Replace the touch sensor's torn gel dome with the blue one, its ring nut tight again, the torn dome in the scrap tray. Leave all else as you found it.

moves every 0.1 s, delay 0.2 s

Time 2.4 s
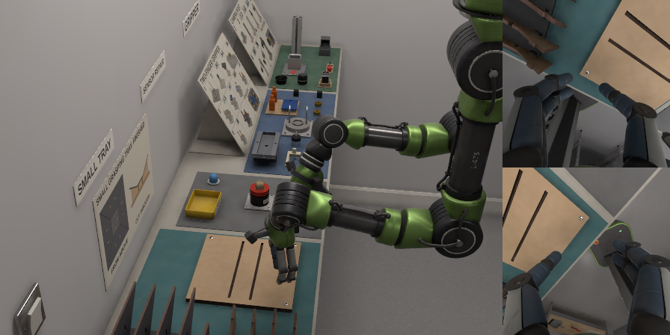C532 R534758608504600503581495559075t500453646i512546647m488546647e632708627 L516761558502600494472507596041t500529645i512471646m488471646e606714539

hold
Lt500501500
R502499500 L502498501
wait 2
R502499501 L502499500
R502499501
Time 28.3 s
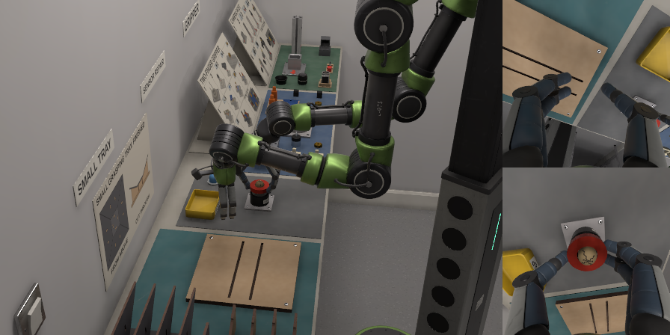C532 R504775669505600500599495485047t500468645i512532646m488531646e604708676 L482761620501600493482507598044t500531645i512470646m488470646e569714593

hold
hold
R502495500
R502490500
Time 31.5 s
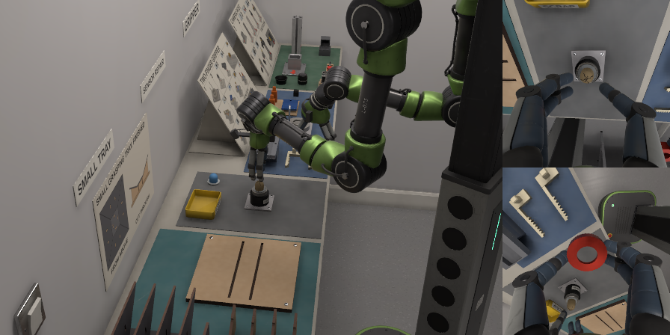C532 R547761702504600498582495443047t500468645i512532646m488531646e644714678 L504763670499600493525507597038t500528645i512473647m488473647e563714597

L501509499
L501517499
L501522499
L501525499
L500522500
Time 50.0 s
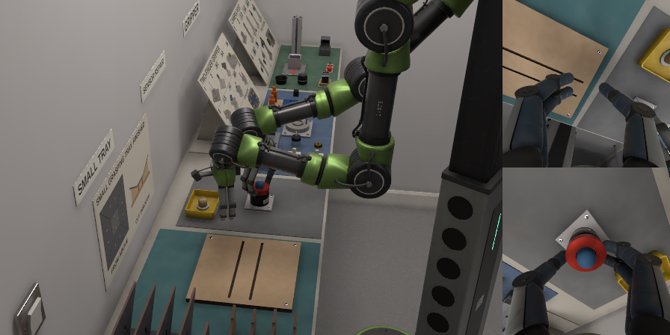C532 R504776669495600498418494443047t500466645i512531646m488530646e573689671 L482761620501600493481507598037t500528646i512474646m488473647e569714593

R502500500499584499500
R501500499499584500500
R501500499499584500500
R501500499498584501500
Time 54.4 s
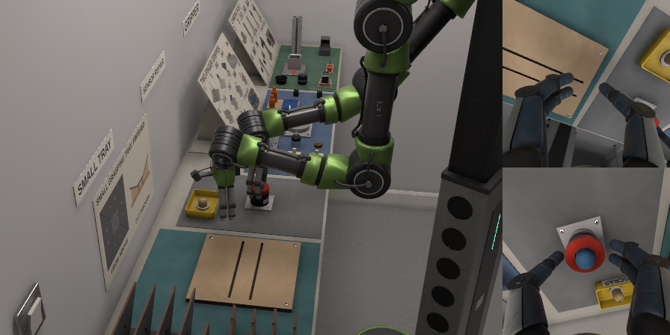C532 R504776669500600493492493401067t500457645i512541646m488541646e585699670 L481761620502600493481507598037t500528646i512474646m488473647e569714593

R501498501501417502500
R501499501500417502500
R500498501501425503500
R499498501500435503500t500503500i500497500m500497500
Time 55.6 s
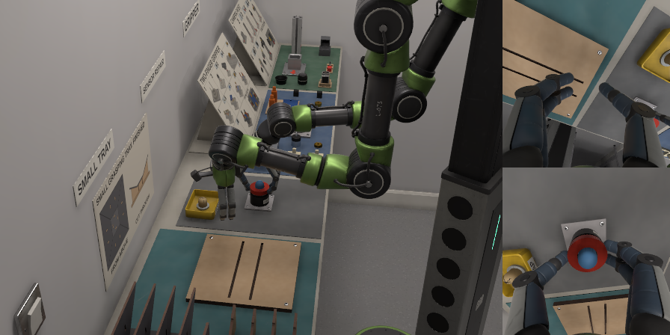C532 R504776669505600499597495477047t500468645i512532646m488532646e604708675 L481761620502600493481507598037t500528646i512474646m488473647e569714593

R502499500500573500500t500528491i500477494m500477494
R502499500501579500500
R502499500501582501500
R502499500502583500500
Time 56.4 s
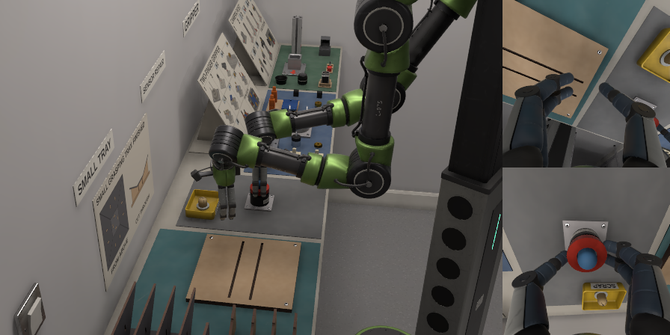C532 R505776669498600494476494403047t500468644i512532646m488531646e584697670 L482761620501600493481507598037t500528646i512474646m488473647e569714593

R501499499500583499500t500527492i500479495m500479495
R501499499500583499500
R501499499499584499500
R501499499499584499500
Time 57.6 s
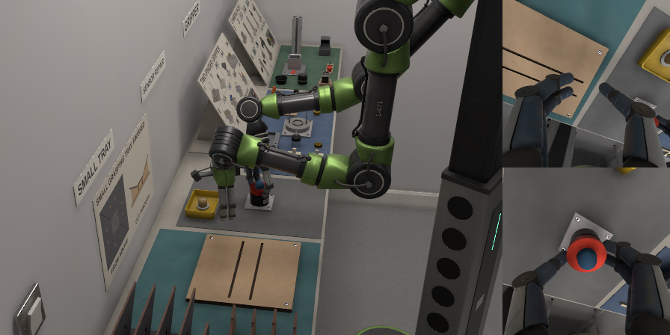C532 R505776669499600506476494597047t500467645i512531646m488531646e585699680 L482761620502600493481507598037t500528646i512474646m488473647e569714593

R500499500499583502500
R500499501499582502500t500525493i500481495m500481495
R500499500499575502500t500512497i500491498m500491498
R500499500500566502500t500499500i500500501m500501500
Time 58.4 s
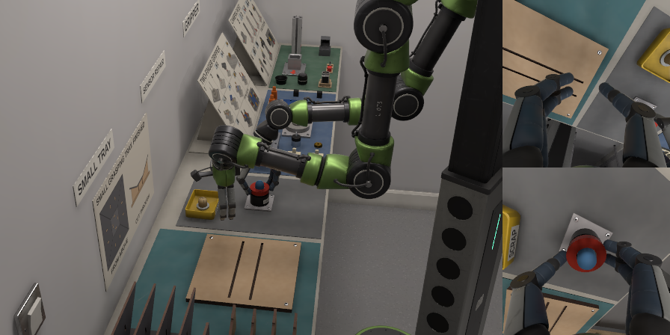C532 R504776669505600501595494532052t500465645i512534647m488533646e604708678 L481761620502600493481507598037t500528646i512474646m488473647e569714593

hold
Rt500496501m500506500
Rm500502500
R502499500500490500500
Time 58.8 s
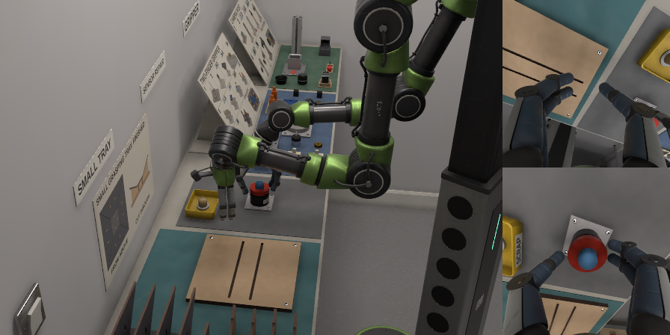C532 R504776669504600501596495528066t500457645i512541647m488541647e604708678 L481761620502600493481507598037t500528646i512474646m488473647e569714593

R502499500500476500500
R502500500500457500500
R501500500500441500500
R501499500500430500500
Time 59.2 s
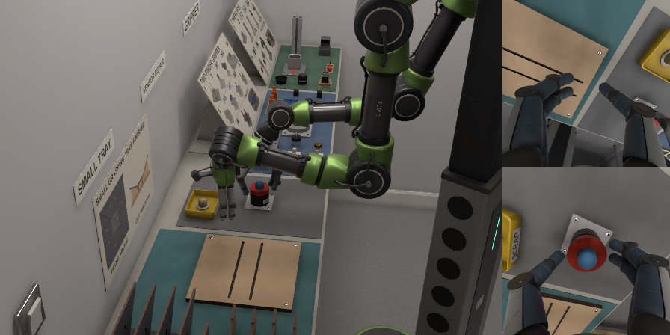C532 R505776669505600503589495546067t500458646i512541647m488542647e603708678 L481761620502600493481507598037t500528646i512474646m488473647e569714593

R500498499499423500500
R500498499498419500500
R500498499498417500500
R501498499498417500500
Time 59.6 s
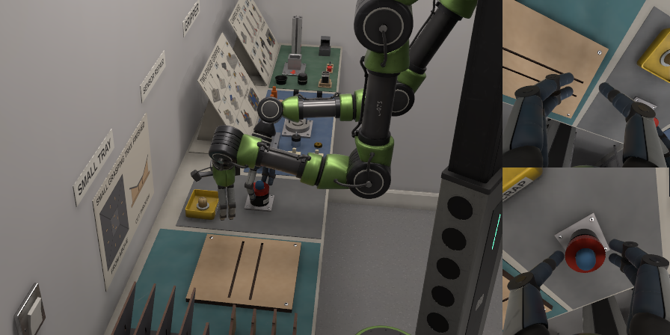C532 R505777669502600506531493595067t500458646i512541647m488542647e594704680 L481761620502600493481507598037t500528646i512474646m488473647e569714593

R502498499498417500500
R503498499499417499500
R503498500499417498500
R503498500500418498500
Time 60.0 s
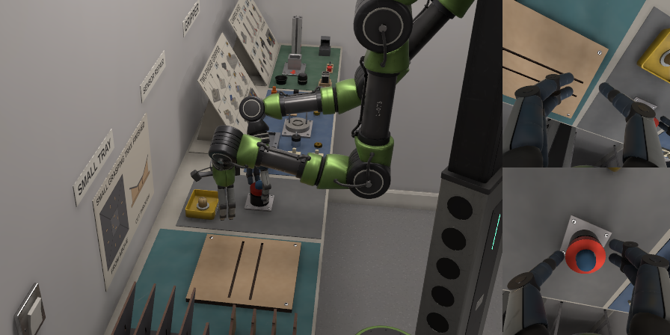C532 R504777669496600505446494584067t500458646i512541647m488542647e580695680 L481761620502600493481507598037t500528646i512474646m488473647e569714593

R503497500500418498500
R503497500501417499500
R503498501501417499500
R503498501501417499500
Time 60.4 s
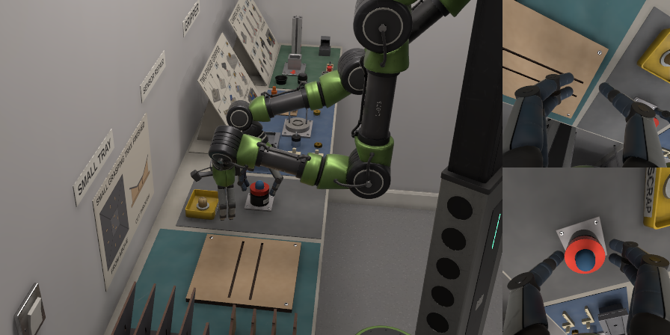C532 R504777669494600500401494512067t500458646i512541647m488542647e570686676 L481762620502600493481507598037t500528646i512474646m488473647e569714593

R503499502502417499500
R502499502502417500500
R502499502502417501500
R501498502502417501500
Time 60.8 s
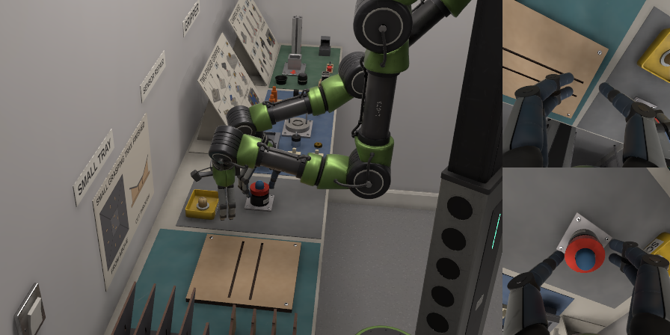C532 R504777669497600495428494431067t500458646i512541647m488542647e574690671 L481761620502600493481507598037t500528646i512474646m488473647e569714593

R501498502502417501500
R501498501502416501500
R501499501502416502500
R501499501501416502500
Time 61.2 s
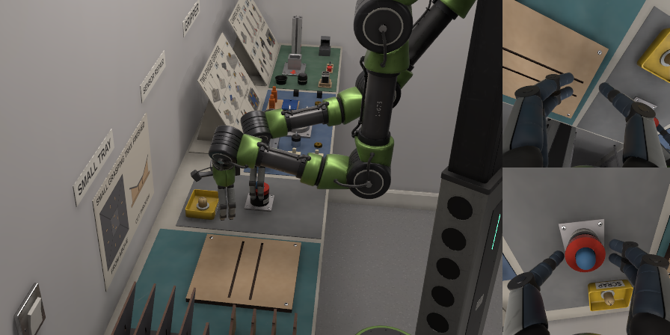C532 R504777669502600493508493401067t500458646i512541647m488542647e588700670 L481761620502600493481507598037t500528646i512474646m488473647e569714593

R500499501501417502500
R500498501501422503500
R499498501500432503500
R499498501500449503500t500508500i500492500m500492500
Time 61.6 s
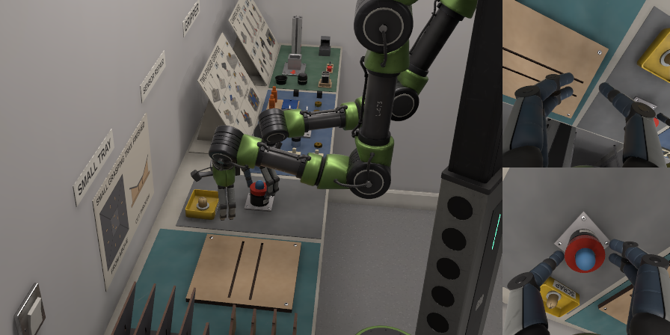C532 R505777669507600497582493443067t500458646i512541647m488542647e600707673 L482761620502600493481507598037t500528646i512474646m488473647e569714593

R499498501500468503500t500512500i500488500m500488500
Rm500488500
Rt500507498i500495499m500495499
R501499500499506501500t500516496i500489498m500489498
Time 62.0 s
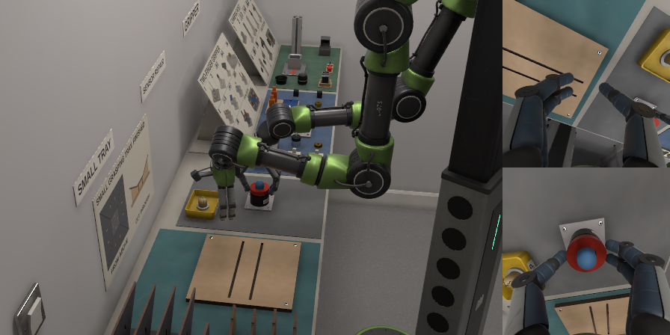C532 R504776669505600500599495484051t500466646i512533647m488533647e604708676 L481761620502600493481507598037t500528646i512474646m488473647e569714593

R501499501500521500500t500526491i500481495m500481495
R501499500500539500500t500527490i500479494m500479494
R502499500500557500500t500529490i500476494m500476494
R502499500500569500500i500477494
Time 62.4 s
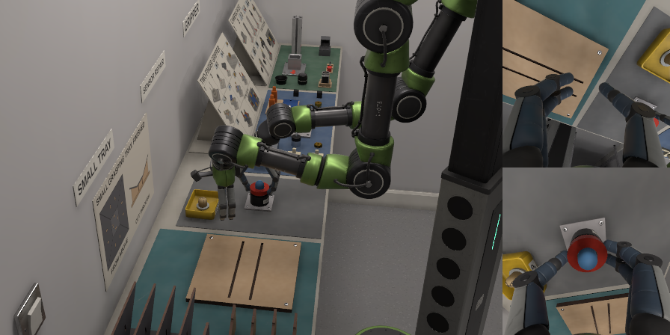C532 R504777669505600499595495469047t500468645i512532646m488533646e603708675 L481761620502600493481507598037t500528646i512474646m488473647e569714593

R502499500501578501500
R502498500501581501500t500528491m500478494
R502498500502583500500
R502498500502584500500
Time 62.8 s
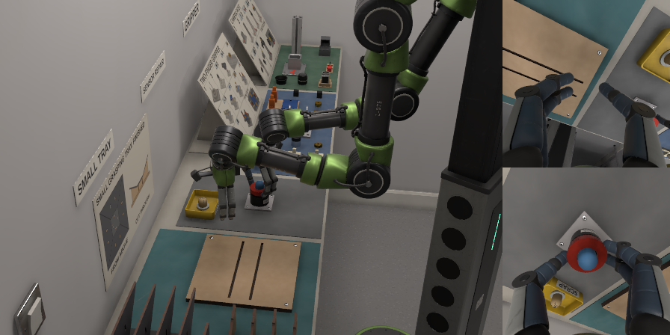C532 R504777669503600494547494412047t500468644i512532646m488532646e595704672 L481761620502600493481507598037t500528646i512474646m488473647e569714593

R501498499502584499500
R501498499501584499500
R501498499501583499500
R501498499501583499500
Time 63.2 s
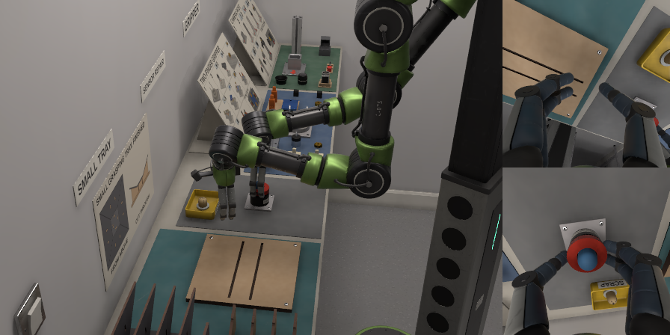C532 R505777669497600495461494408047t500467644i512531646m488532646e581695670 L482761620501600493481507598037t500528646i512474646m488473647e569714593

R501498499500583499500
R501498499500584499500
R501498499499584499500
R500498499499584499500
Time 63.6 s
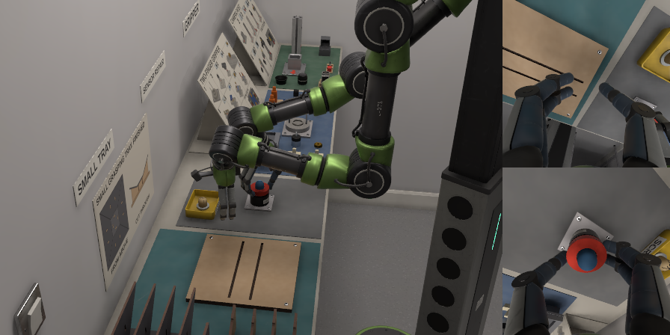C532 R505777669494600499404494471047t500467645i512531646m488531646e571687672 L482761620501600493481507598037t500528646i512474646m488473647e569714593

R500498499499584499500
R500498499499584500500
R500498500499584500500
R500498500498584501500
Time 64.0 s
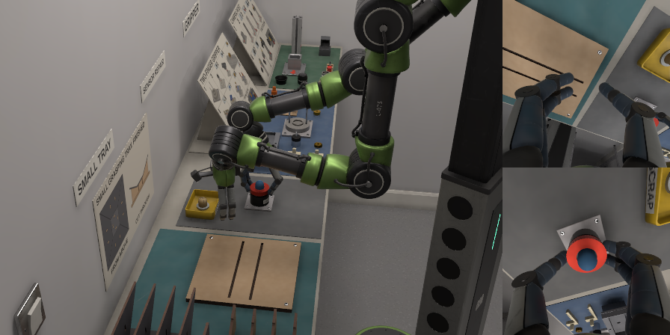C532 R505777669496600504417494556047t500467645i512531646m488531646e574690678 L482761620502600493481507598037t500528646i512474646m488473647e569714593

R500498500498584501500
R500498500498584501500
R500498500499584501500
R500499500499584501500
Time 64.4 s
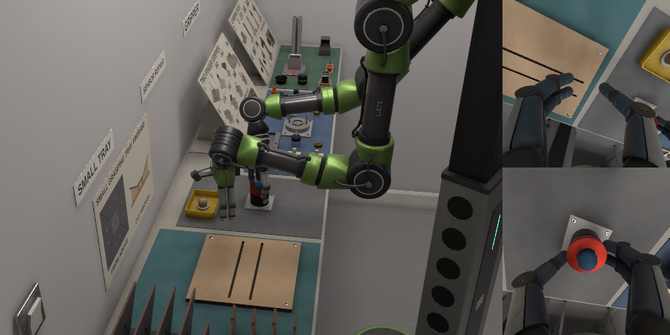C532 R505777669500600506491494599047t500467645i512531646m488531646e587700681 L481761620502600493481507598037t500528646i512474646m488473647e569714592

R500499500499582502500
R500498501499578502500t500517496i500487497m500487497
R500498500500569502500t500503500i500498500m500498500
R500498500500555502500t500499500i500501500m500501500
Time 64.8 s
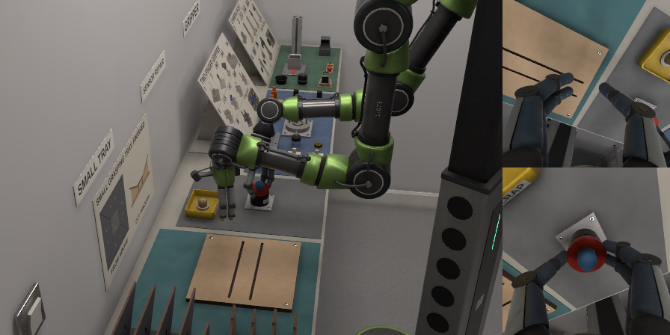C532 R504777669505600504571493570047t500467645i512531646m488532646e600707679 L481761620502600493481507598037t500528646i512474646m488473647e569714593

R500498500500535503500t500498500i500503500m500503500
Rt500497500i500503500m500503500
R500499500t500495500i500507500m500506500
Rt500494500i500508500m500507500
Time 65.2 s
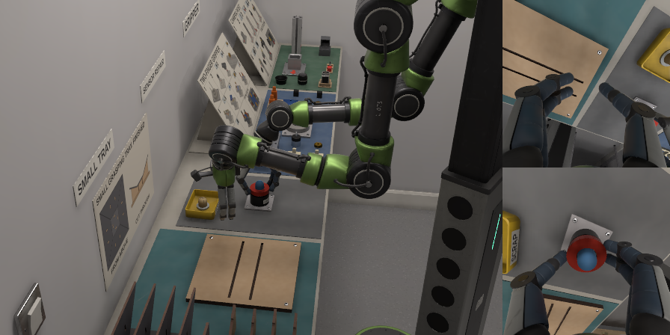C532 R504777669505600501595495530053t500464645i512534646m488535646e604708678 L481761620502600493482507598037t500528646i512474646m488473647e569714593

Ri500506500
hold
R502499500500495500500
R502499500500482500500t500499501
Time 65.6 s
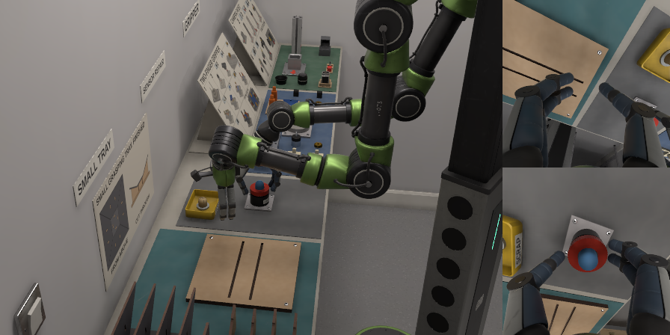C532 R504777669504600501596496528065t500459645i512541646m488541646e604708678 L481761620502600493481507598037t500528646i512474646m488473647e569714593

R502499500500466499500
R502499500500449499500
R501499499500436500500
R501499499499428501500
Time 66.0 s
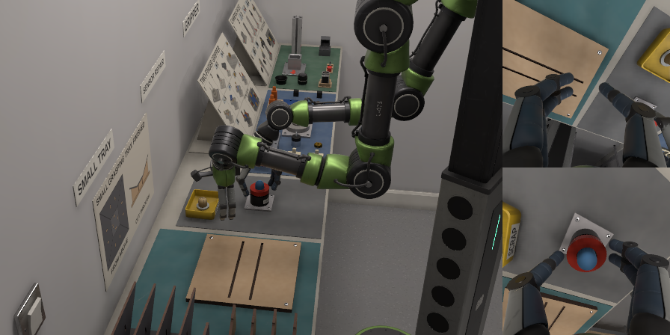C532 R505777669505600503584494554067t500457646i512541646m488541646e602708678 L482761620501600493481507598037t500528646i512474646m488473647e569714593

R501499499498425501500
R500498499498424500500
R501498499498424500500
R501498499499424500500
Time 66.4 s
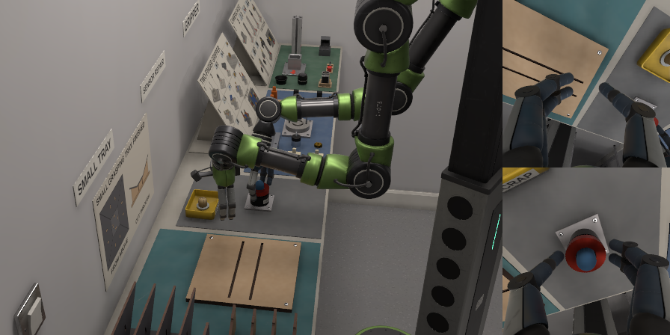C532 R505777669501600506522494597067t500457646i512541646m488541646e593703680 L481761620502600493481507598037t500528646i512474646m488473647e569714593

R502498500499424499500
R502498500499424499500
R502498500499424499500
R503498500500423499500
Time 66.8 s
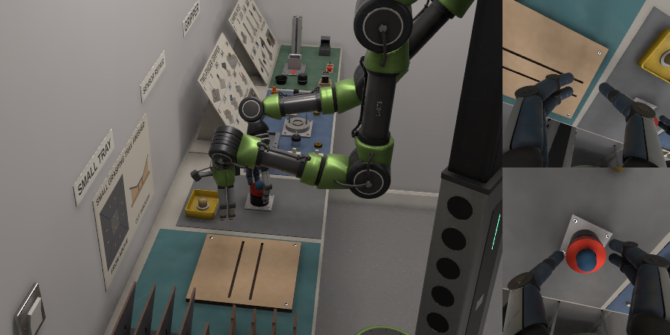C532 R504777669496600505445494583067t500457646i512541646m488541646e579695680 L481761620502600493481507598037t500528646i512474646m488473647e569714593

R503498500500423499500
R503498500500423499500
R503498500501427499500
R503498500501436499500
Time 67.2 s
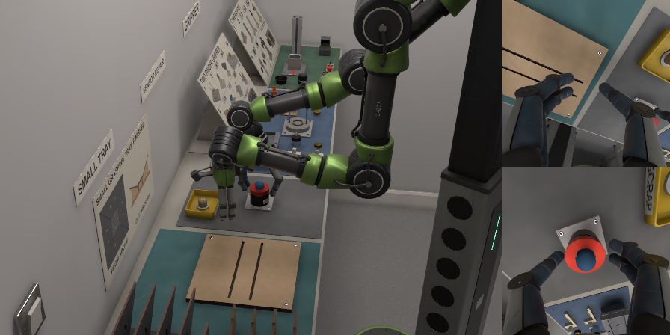C532 R504777669494600500401494516067t500457646i512541646m488541646e570687676 L481761620502600493481507598037t500528646i512474646m488473647e569714593

R503498500501449499500t500507500i500493500m500493500
R502499500501467499500t500512500i500488500m500488500
R502499501501482500500t500511500
R501499500501492500500t500506499i500495500m500495500
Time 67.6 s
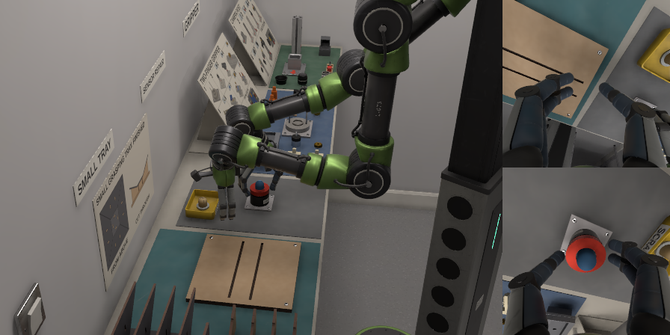C532 R505777669496600497410495457056t500463646i512536647m488536647e571687672 L482761620502600493481507598037t500528646i512474646m488473647e569714593

Rt500515496i500490498m500490498
R501499500t500526491i500481495m500482495
Rt500528490i500479494m500479494
Rt500530490i500476494m500477494
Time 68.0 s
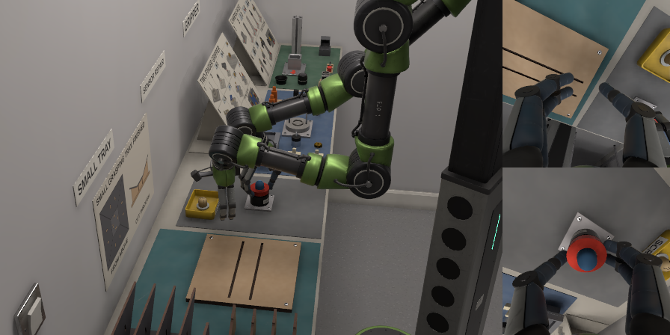C532 R505777669496600498413496451048t500467645i512532646m488532646e571687671 L481761620502600493481507598037t500528646i512474646m488473647e569714593

Rt500528490
R501498500500505500500t500528491
R501498499500516500500t500527491i500477494m500478494
R501498499500530500500
R501498499500544500500
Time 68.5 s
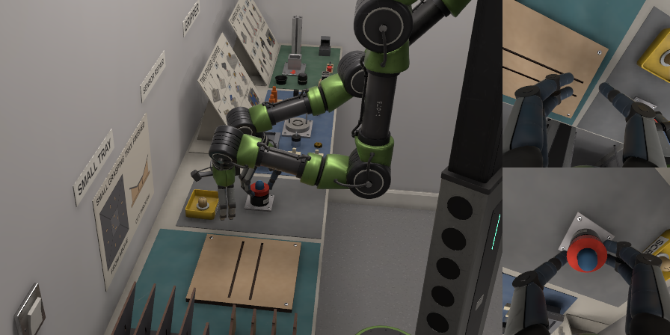C532 R505777669496600498411496455047t500467645i512532646m488532646e571687671 L481761620502600493481507598037t500528646i512474646m488473647e569714593

R501498499500555500500
R501498499500562500500
R501498499499565500500
R500498499499566500500
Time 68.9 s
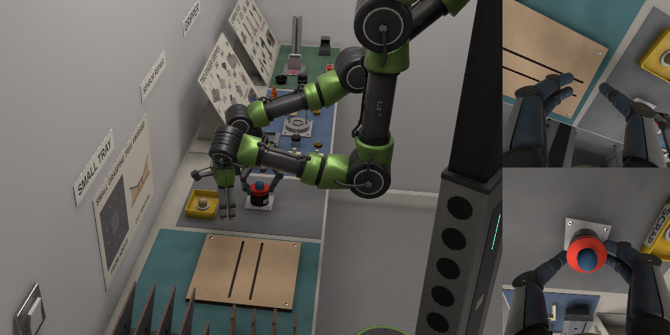C532 R505777669495600501400495504047t500467645i512532646m488531646e569685675 L481761620502600493481507598037t500528646i512474646m488473647e569714593

R500498499499564500500
R500498499499557500500
R500498499499548500500
R500498499499540500500
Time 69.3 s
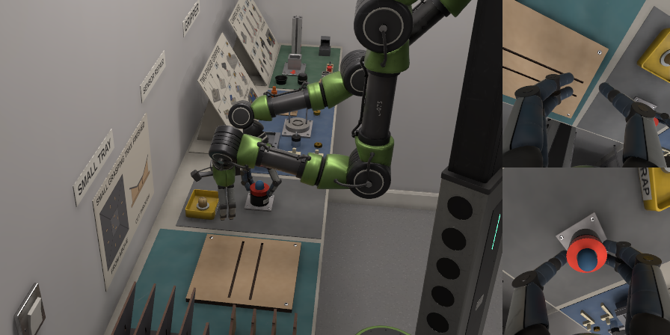C532 R505777669497600504425495566047t500467645i512532646m488531646e575691679 L482761620502600493481507598037t500528646i512474646m488473647e569714593

R500498499499534501500
R500498499500531501500
R500498499500530501500
R500498499500530501500
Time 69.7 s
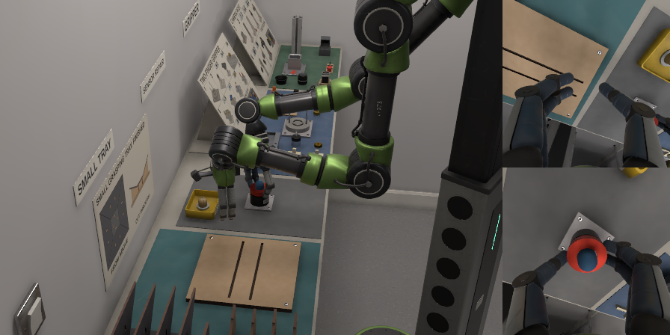C532 R505777669498600505456495590047t500467645i512532646m488531646e581696680 L481761620502600493481507598037t500528646i512474646m488473647e569714593

R500498499499530501500
R500498499499530501500
R500498499499530500500
R500498499500529500500
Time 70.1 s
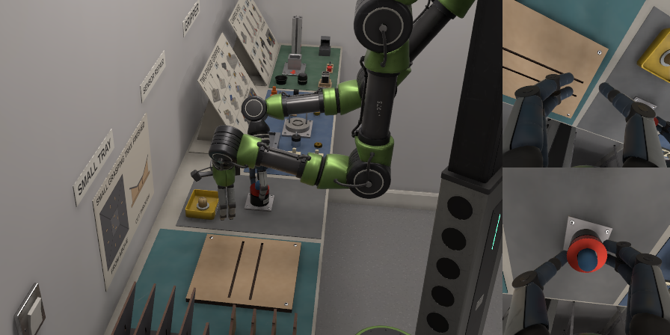C532 R504777669500600505487495599047t500467645i512532646m488532646e587700681 L481761620502600493481507598037t500528646i512474646m488473647e569714593

R500498500500529500500
R501498499500529501500
R501498500500530501500
R502498500500530501500t500526492i500479494
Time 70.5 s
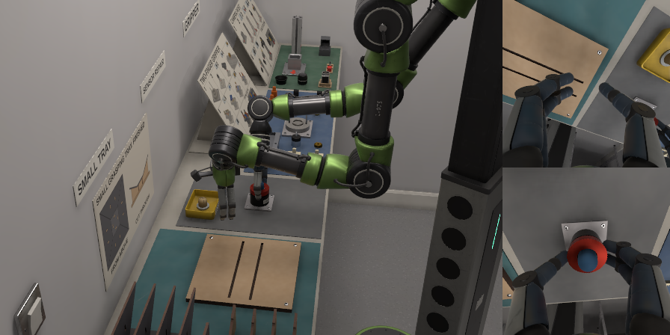C532 R504777669501600505518495598047t500468644i512531646m488533646e591703681 L481761620502600493481507598037t500528646i512474646m488473647e569714593

R501498500500530500500
R502498499500530500500
R502498499500528500500
R502498499500523500500t500524493
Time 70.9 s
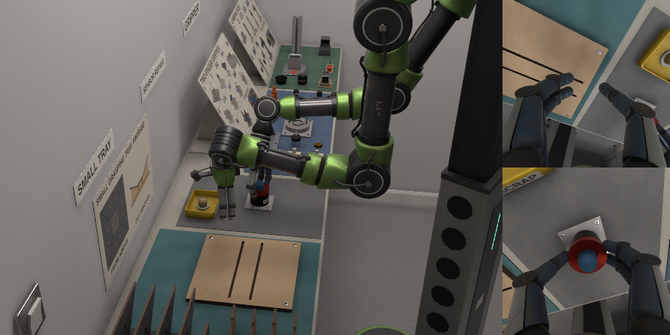C532 R504777669502600504547495588047t500468644i512531646m488533647e596705680 L481761620502600493481507598037t500528646i512474646m488473647e569714593

R503498499500517500500
R502499500500499500500
hold
hold
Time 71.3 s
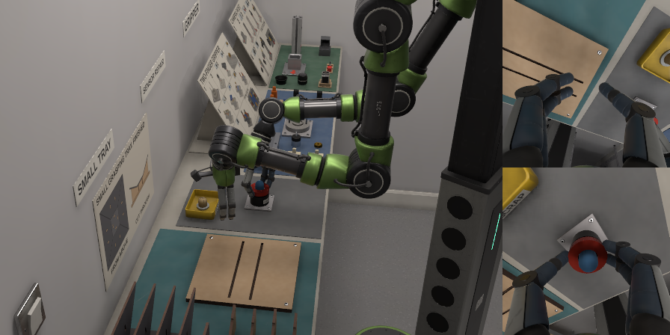C532 R504777669503600503562496579047t500468644i512531646m488533647e599706680 L481761620502600493481507598037t500528646i512474646m488473647e569714593

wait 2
Rt500520495i500483496m500480495
Rt500509499i500493499m500491499
Rt500499500i500501500m500501500
R502497499t500498500i500502500m500502500
R502489499t500497500i500503500m500503500
R502479500t500497500i500503500m500504500
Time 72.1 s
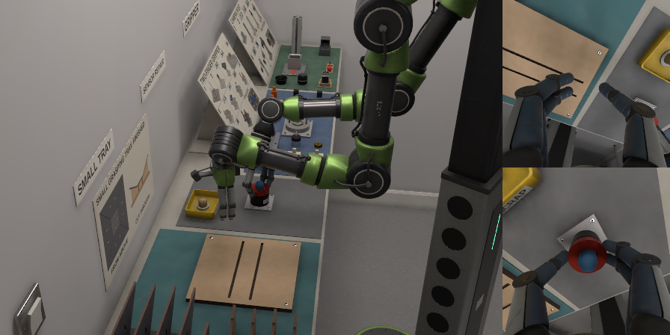C532 R504777669503600503557496582050t500467645i512532647m488535647e598706680 L481761620502600493481507598037t500528646i512474646m488473647e569714593

R503463501t500490500i500511500m500509500
R509452501t500484501i500517500m500514500
R522445502i500514500
R538447503
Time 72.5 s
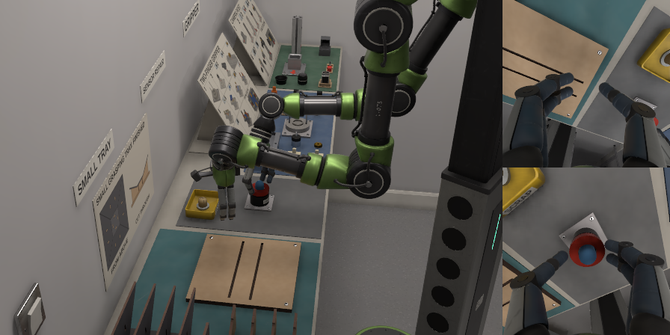C532 R504770669503600503557496582063t500460645i512539647m488541647e599707680 L481761620502600493481507598037t500528646i512474646m488473647e569714593

R552459504
R559473505
R556486504
R546494503
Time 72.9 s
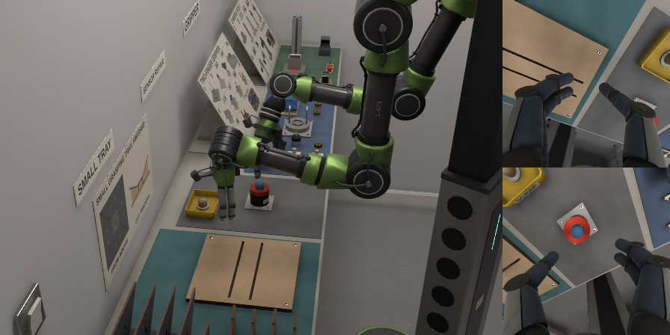C532 R515755670502600504557496582084t500449646i512550647m488550647e612711680 L481762620502600493481507598037t500528646i512474646m488473647e569714593

R530498502
hold
hold
hold
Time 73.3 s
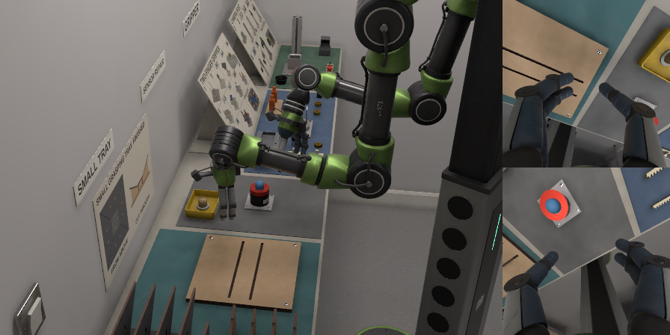C532 R528752671502600503557496582084t500449646i512550647m488550647e622713680 L482761620501600493481507598037t500528646i512474646m488473647e569714593

hold
hold
hold
hold
